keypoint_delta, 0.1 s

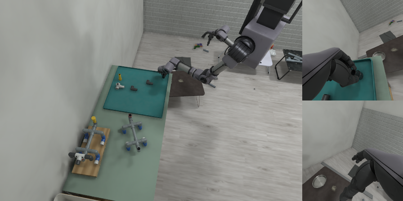R 559 1229 1574, -34 94 -7, -23 -1 97, 96, tips 15 -12 123, 26 105 124, 5 106 125, -11 40 66, -27 37 59. L 157 1379 1261, 0 100 0, 35 0 -94, 15, tips 15 -29 125, 22 -61 125, 5 -58 126, -11 -40 66, -27 -38 59. Base. Camera 1428, 2 82 57, 100 -3 0

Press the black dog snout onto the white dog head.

R500500500t500500500i500500500m500500500r500500500l500500499 L499473501495500513506500486t502479494i499509498m500505497r500500497l500500497 B500500500
